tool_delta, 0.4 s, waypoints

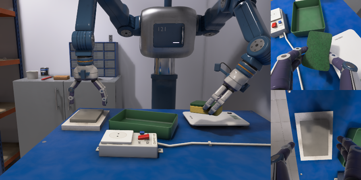R -186 208 862, 1 99 11, 100 0 -6, 115, tips 0 -67 145, 12 65 146, -12 65 147. L 256 198 734, -56 81 19, 45 10 89, 44, tips 0 33 146, 12 -28 147, -12 -28 147. Camera 293, 0 19 98, 100 0 0

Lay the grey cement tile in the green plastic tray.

R493500548500500500501i500500500m500500500 L500499500500500500485t500495499i500504499m500505499
